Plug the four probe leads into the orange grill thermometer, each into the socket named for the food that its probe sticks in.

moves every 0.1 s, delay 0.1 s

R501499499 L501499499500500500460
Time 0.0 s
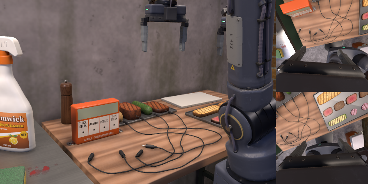C513 R587518485500600500595500530110e657464449 L518512443500600500595500530110e547466372

L501504500501498501460
L501511501502495502460
L502521502502490503500
L502530503504486504460
L501535504505483505460
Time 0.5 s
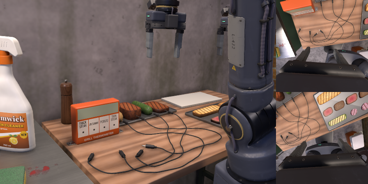C513 R587518485500600500595500530110e657464449 L518519444497600502592502539074e548466371

L501537503505482505460
L501538504505482505473
L501537504505482506500
L501537504505483506500
L501538504505482506500
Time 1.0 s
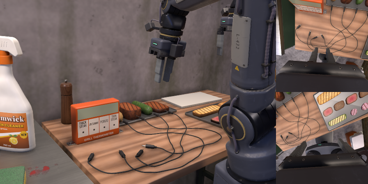C513 R587518485500600500595500530110e657464449 L518540447485598508572506569027e551466369

L501538504505482505500
L501537503505482505500
L501537503505482505500
L501537503505482505500
L500536504505482506500
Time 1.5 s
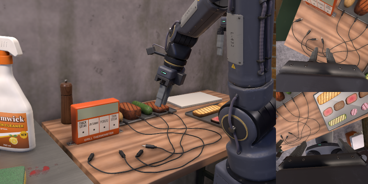C513 R587518485500600500595500530110e657464449 L518558449474596509549505587027e548465374

L500535503506482506500
L499533502505483505500
L499530502505484504500
L497528502504489503500
L496527502502495502500
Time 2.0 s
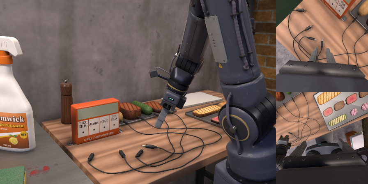C513 R587518485500600500595500530110e657464449 L517576451463593508522500598027e537466389

L496523501
L497515500
L498508500
L499504499
L500501500
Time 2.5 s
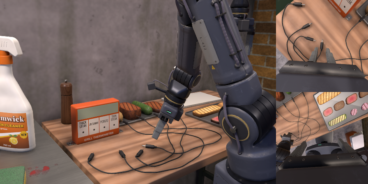C513 R587518485500600500595500530110e657464449 L515585451462592508520500598027e530469399

hold
hold
hold
hold
hold
L502499499
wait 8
L499502499
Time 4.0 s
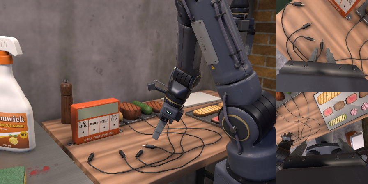C513 R587518485500600500595500530110e657464449 L515585451462592508520500598027e530469400

L497505499
L494511500
L493516501
L493518500
L495515500
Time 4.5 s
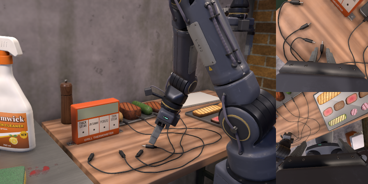C513 R587518485500600500595500530110e657464449 L512592452462592508520500598027e526472406

L497511500
L499508500
L500504500
hold
hold
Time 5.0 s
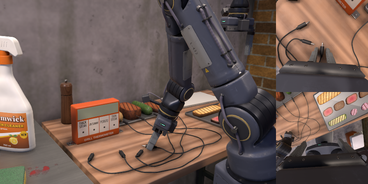C513 R587518485500600500595500530110e657464449 L511595452462592508520500598027e523474409

L501499499500500500473
hold
hold
hold
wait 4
L497497505500505500500
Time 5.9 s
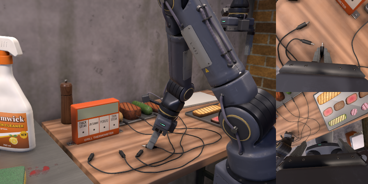C513 R587518485500600500595500530110e657464449 L511595452462592508520500598012e523474409

L493495511500509500500
L488493517500514500500
L486492521500517501500
L485491520500519501500
L483491517501519500500
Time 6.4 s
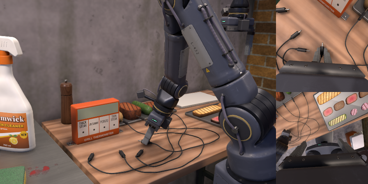C513 R587518485500600500595500530110e657464449 L507593458464592514537500593012e523474408

L476492508501516500500
L467492498500513500500
L459492488500512500500
L456492483500512500500
L453492479500513501500
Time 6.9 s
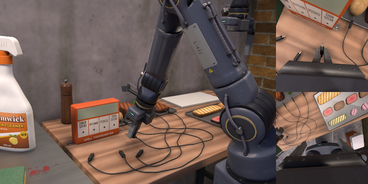C513 R587518485500600500595500530110e657464449 L492590461470592524560500580012e523473401

L452492478500513501500
L453492479500513501500e484511473
L455493480500512501500
L463495485500510501500
L471497491500508500500
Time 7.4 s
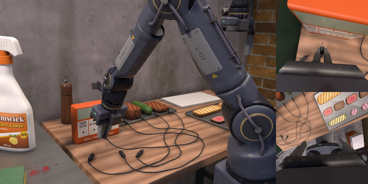C513 R587518485500600500595500530110e657464449 L468586451475592530576500565012e517477389

L482498499
L490500503
L496500504
L499500503
hold
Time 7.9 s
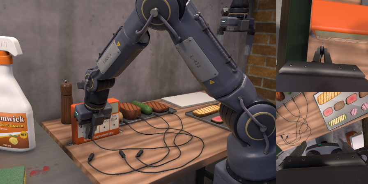C513 R587518485500600500595500530110e657464449 L458586450477592532580500559012e511482386

hold
L501499499
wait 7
L500499501
L498499503
L497499504
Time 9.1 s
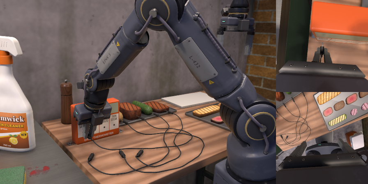C513 R587518485500600500595500530110e657464449 L458586451477592532580500560012e511482387

L498499504
L498498504
L498498504
L497498504
L496498506501500501500
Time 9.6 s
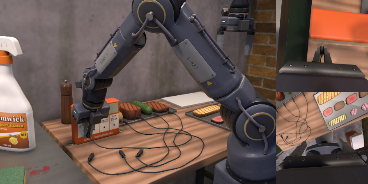C513 R587518485500600500595500530110e657464449 L456586453477592531580500560012e509483388

R501500500 L495498507502500502500
L494497508
L494497509502500502500
L493497509
L493497509503500503500
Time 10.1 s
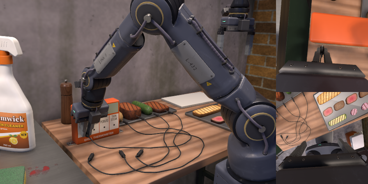C513 R587518485500600500595500530110e657464449 L456586454478592531580499559012e508484389

hold
hold
hold
L493496510503500503500
L493495513504500504500
L492495514
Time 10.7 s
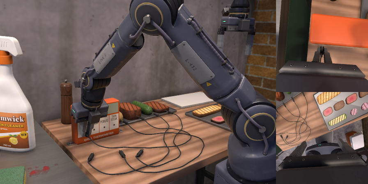C513 R587518484500600500595500530110e657464449 L455586455478592531581499559012e508484389

L491495515505500504500
L491495515
L491495515
hold
hold
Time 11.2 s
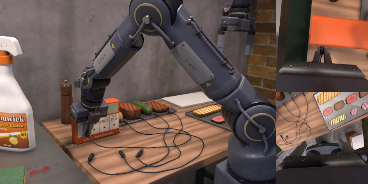C513 R587518484500600500595500530110e657464449 L455586455477592532580499560012e508485389

L497497505502501503500
L501498499500501501500
L502499498
L502499498
hold
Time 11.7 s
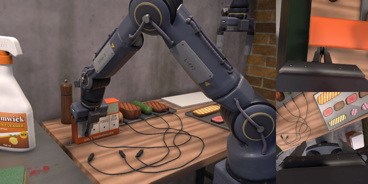C513 R587518485500600500595500530110e657464449 L455586455477592531581500559012e508484389

hold
hold
L502499498500500500516
hold
L502499498
hold
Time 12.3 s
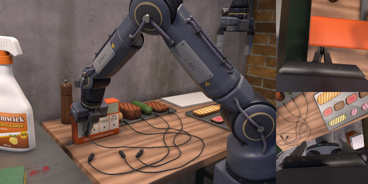C513 R587518485500600500595500530110e657464449 L455586455477592532581500559012e508484389

hold
hold
hold
hold
hold
L503491498
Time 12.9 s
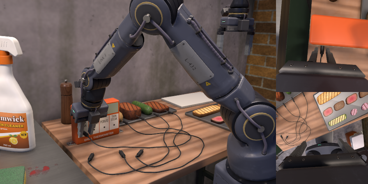C513 R587518485500600500595500530110e657464449 L455586455477592531581500559028e509484389

L505484496
L510481494500504500500
L515483492500510500500
L520490491500515500500
L523496491500518500500
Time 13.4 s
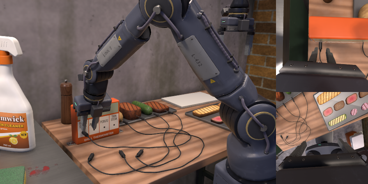C513 R587518485500600500595500530110e657464449 L459579452480592533586500552028e513480386

L525500491500520500500
L525500491500519500500
L525500491500520500500e505501485
L524500491500519500500e504502485
L524501490500519500500
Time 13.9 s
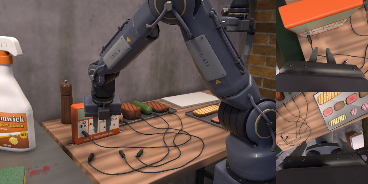C513 R587518485500600500595500530110e657464449 L472580448493592538599500516028e518479377

L526500491500520500500
L525500491500520500500
L525500490500520500500
L524501490500519500500
L525501490500519500500
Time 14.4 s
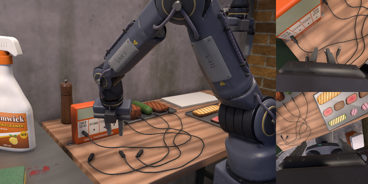C513 R587518485500600500595500530110e657464449 L484580443506592538599500485028e520479373

L525502490500518500500
L525503489500517500500
L526505489500510500500
L526506489500504500500
L521505492
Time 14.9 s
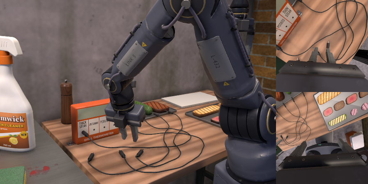C513 R587518485500600500595500530110e657464449 L497583438515592536592501460028e524477370

L513503494
L507502496
L505501497
hold
hold
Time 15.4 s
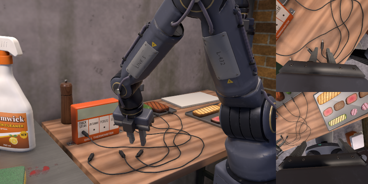C513 R587518485500600500595500530110e657464449 L501584436515592536592500460028e526476370

hold
L502502501
L503507503
L504513505
L504518506
L504519506
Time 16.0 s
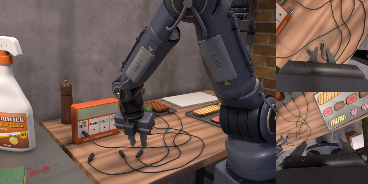C513 R587518485500600500595500530110e657464449 L502589438515592536592500460028e521479370

L504517505500500500500
L503513503
L502509502
hold
L501501499
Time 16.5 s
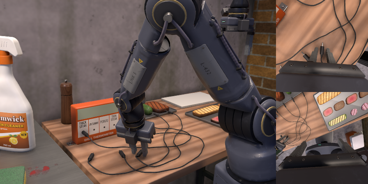C513 R587518485500600500595500530110e657464449 L503596440515592536592500460028e515483371

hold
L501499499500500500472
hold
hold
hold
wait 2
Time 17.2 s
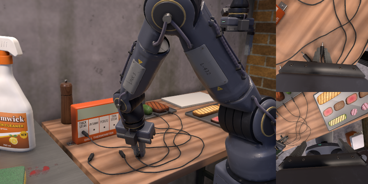C513 R587518485500600500595500530110e657464449 L503596440515592536592500460012e515483371

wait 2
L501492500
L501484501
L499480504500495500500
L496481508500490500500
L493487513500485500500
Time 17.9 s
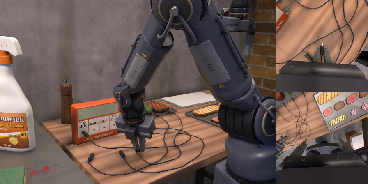C513 R587518485500600500595500530110e657464449 L502591441514592536593500462012e519480372

L491493516500482500500
L490496517501481500500
L490496518501480501500
L490496517500480501500
L490496517500480500500
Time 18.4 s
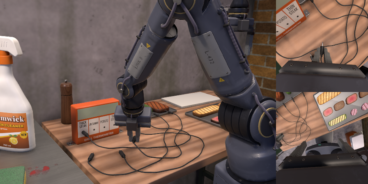C513 R587518485500600500595500530110e657464449 L497587449503592539600500492012e521476378

L490496517500480500500
L490496517500480500500
L490496517500480500500
L490496516500480500500
L490496516501480501500
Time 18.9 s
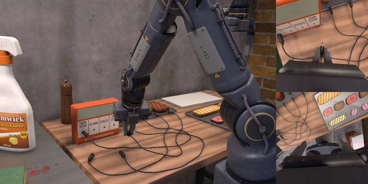C513 R587518485500600500595500530110e657464449 L491586459488592537595500531012e521474390

L490496516501480501500
L491498516500482500500
L491500515500486500500
L492502512500491500500
L494503508
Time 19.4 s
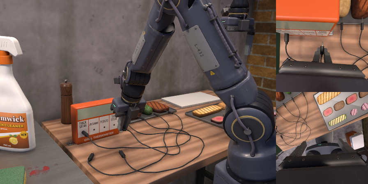C513 R587518485500600500595500530110e657464449 L485585467477592532582501557012e520475399

L497502505
L499501503
hold
hold
L501499500
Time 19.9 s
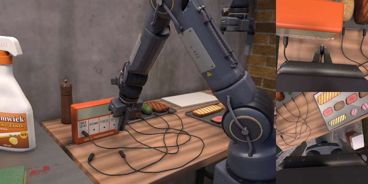C513 R587518485500600500595500530110e657464449 L484586469477592531581500559012e518476400

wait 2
L500499501
L499499503
L498499504
L498499504
L498499503
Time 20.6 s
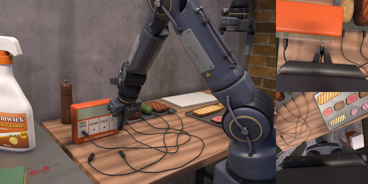C513 R587518485500600500595500530110e657464449 L482586471477592531581500559012e517477401

L498499504
L498499504
L497499505501500501500
L496498507502500501500
L495498508503500502500
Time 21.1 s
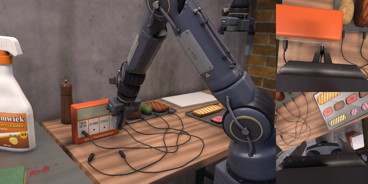C513 R587518485500600500595500530110e657464449 L482586472477592531581501559012e517477402

L495497509e495503501
L495497509503501502500e496503500
L494496511e497502502
L493496513504500503500e498502504
L492496514504500503500e498502504
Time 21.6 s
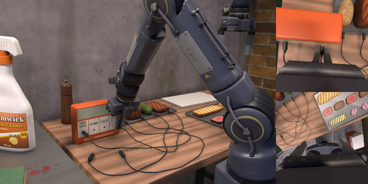C513 R587518484500600500595500530110e657464449 L481586473477592531581500559012e515478402

L491496515
L491496515
hold
hold
hold
hold
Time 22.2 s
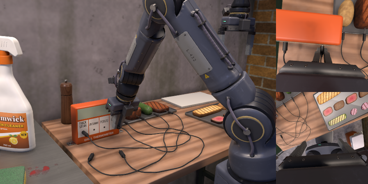C513 R588518484500600500595500530110e657464449 L481586473477592531581501559012e515479403

L491495516505501503500
L490495517506501504500
L490494517
hold
hold
L496497507503501502500
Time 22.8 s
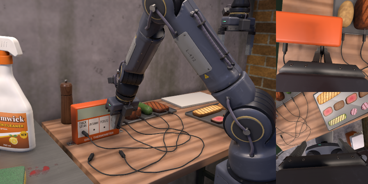C513 R588518484500600500595500530110e657464449 L480586474476592531581501559012e515479403

L501499499501501500500
L503499498
L503499498
L503499499500500500500
hold
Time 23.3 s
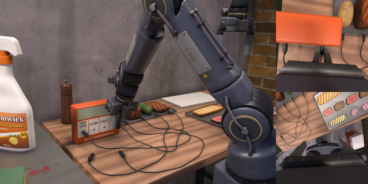C513 R587518485500600500595500530110e657464449 L480586474477592531581500559012e515478402

hold
hold
L501499499500500500500
hold
hold
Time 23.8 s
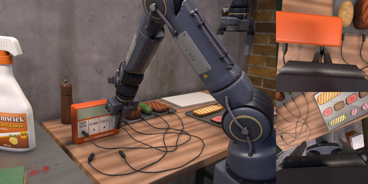C513 R587518485500600500595500530110e657464449 L480586474477592531581500559012e515478402

hold
L502499499500500500516
hold
hold
hold
hold
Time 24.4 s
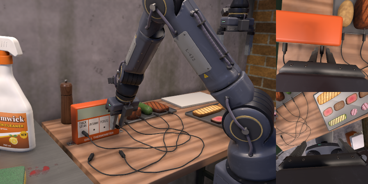C513 R587518485500600500595500530110e657464449 L481586474477592531581500559028e515478402

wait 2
L502492497
L504485492500501500500
L508481480500503500500
L510484468500506500500
L511491456500509500500
